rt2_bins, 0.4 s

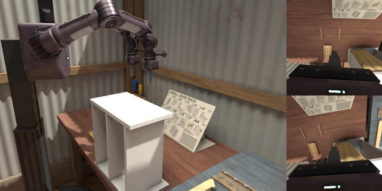R 566 -102 421, 0 0 -100, 30 -95 0, 0. L 504 99 420, 0 0 -100, 29 -96 0, 0. Base. Camera 298 -1209 711, 20 93 -31, 98 -20 1

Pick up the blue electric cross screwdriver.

0 128 129 128 128 128 128 255 128 129 128 128 128 128 254 151 209 121
